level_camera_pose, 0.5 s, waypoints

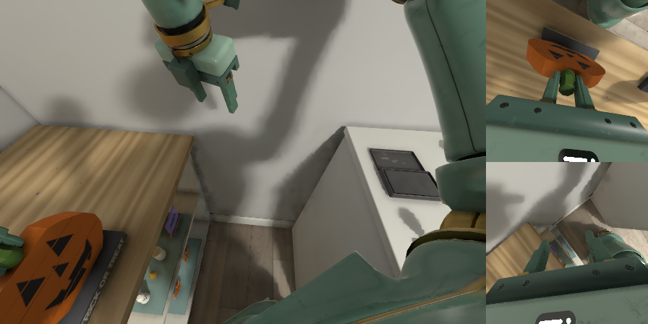R -52 209 326, 16 94 29, 87 1 -49, 64. L -322 271 62, -4 100 1, 6 1 -100, 26. Base. Camera 455, 0 78 63, 100 0 0
R487552332516594529587501451064 L419568265496600501506501400026 B500500500

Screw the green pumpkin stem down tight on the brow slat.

L420568265496600501513501401040
